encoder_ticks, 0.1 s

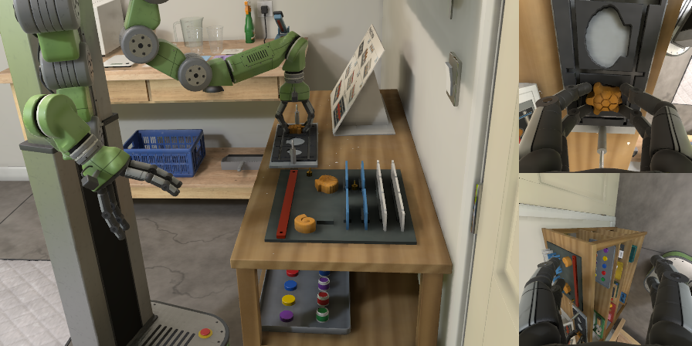R joints 56 -28 20 133 163 143 -117, 335 -312 129, 56 22 -80, -73 -32 -60, 126, tips 18 -74 147, 18 74 147, -18 74 147, -18 -74 147. L joints 40 -22 64 61 133 129 113, 373 443 30, 0 0 -100, -95 -33 0, 40, tips 19 28 146, 18 -28 146, -18 -29 146, -18 29 147. Torso joints 780. Base. Camera 947 -1100 640, -38 82 -42, 92 39 -6
2689,1728,2274,3560,3899,3673,716,126,18,-74,147,18,74,147,-18,74,147,-18,-74,147,2502,1798,2775,2741,3567,3518,3329,40,19,28,146,18,-28,146,-18,-29,146,-18,29,147,780,0,0,2048

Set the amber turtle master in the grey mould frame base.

2689,1728,2274,3560,3899,3673,716,126,18,-74,147,18,74,147,-18,74,147,-18,-74,147,2503,1798,2778,2740,3565,3521,3326,63,19,43,146,18,-42,146,-18,-45,146,-18,45,147,780,0,0,2048
